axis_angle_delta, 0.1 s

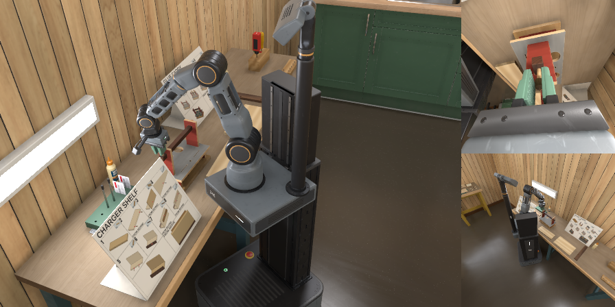R 254 -301 222, -18 -10 -98, 47 -88 0, 15. Base. Camera 844 1057 1305, -45 -65 -61, -80 59 -5

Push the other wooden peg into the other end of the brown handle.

position: 0.0 0.0 -0.3; rotation: 0.83 -0.56 0.01 0.2; gripper: 0.0
base: 0.0 0.0 0.0
